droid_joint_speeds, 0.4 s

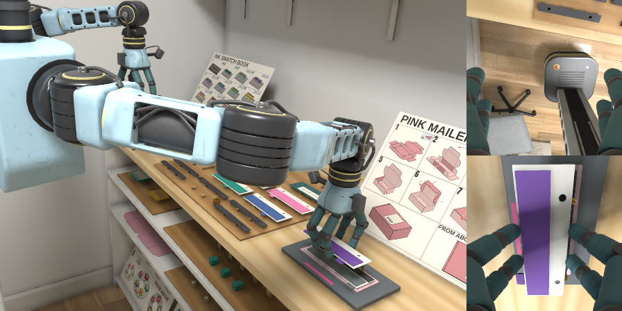R joints 89 73 -101 88 90 -78 25, 472 -439 68, -1 0 -100, 99 -17 -1, 45, tips 19 -31 131, 19 30 131, -19 30 131, -19 -31 131. L joints 109 60 -93 116 -76 98 -33, 415 222 237, 0 0 -100, 0 -100 0, 112, tips 19 66 131, 19 -66 131, -19 -66 131, -19 66 131. Torso joints 671. Base. Camera -190 -854 538, 63 69 -36, 75 -66 4

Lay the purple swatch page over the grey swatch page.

[-0.02, -0.06, 0.01, -0.11, 0.02, 0.00, -0.05, 0.73, 0.000, 0.000, 0.000, 0.000, 0.000, 0.000, 0.000, 0.000, 0.000, 0.000, 0.000, 0.000, 0.00, 0.00, 0.00, 0.00, 0.00, 0.00, 0.00, 0.00, 0.000, 0.000, 0.000, 0.000, 0.000, 0.000, 0.000, 0.000, 0.000, 0.000, 0.000, 0.000, 0.000, 0.000, 0.000, 0.000]
